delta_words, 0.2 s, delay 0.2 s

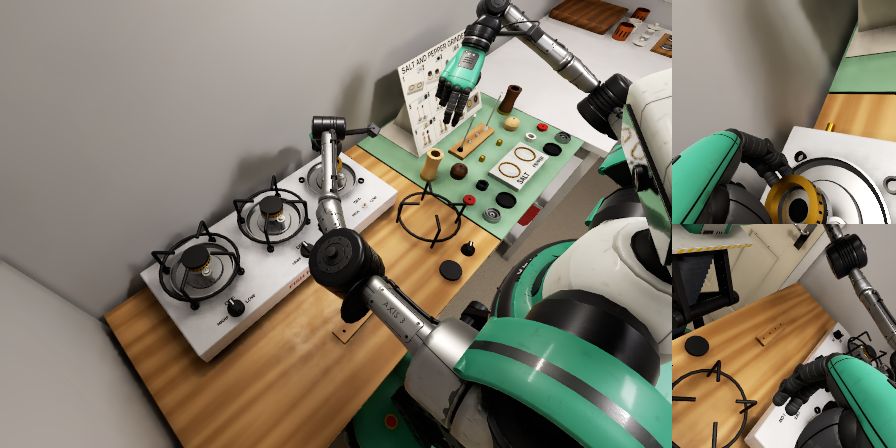R 293 477 675, 0 100 0, -50 0 -87, 41, tips 15 19 125, 24 75 126, 7 75 126, -10 41 66, -21 39 59. L 1 641 680, 1 100 0, 9 0 -100, 50, tips 14 -13 124, 24 -78 125, 6 -78 125, -10 -42 56, -22 -42 51. Base. Camera 790, 2 81 59, 100 -2 0

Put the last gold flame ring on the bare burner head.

R right 0 open 1t500500500i500499500m500500500r500500500l500500499 L down 12 near 1 tipaway 0 close 15t502480497i499510499m500510498r500500500l500500500 B500500500
